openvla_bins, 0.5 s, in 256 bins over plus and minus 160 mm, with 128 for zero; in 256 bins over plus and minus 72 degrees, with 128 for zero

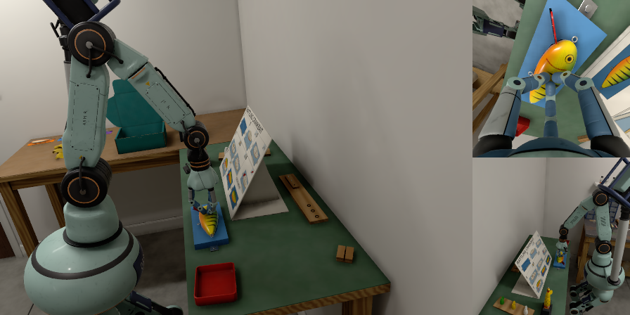R -90 165 1077, 11 91 40, 98 -16 11, 5, tips 0 -11 146, 9 5 146, -10 4 146. Base. Camera 625, -10 -91 -40

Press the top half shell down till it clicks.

127 122 124 128 128 128 18 128 128 128 128 128 128 127 129 128 128 128 128
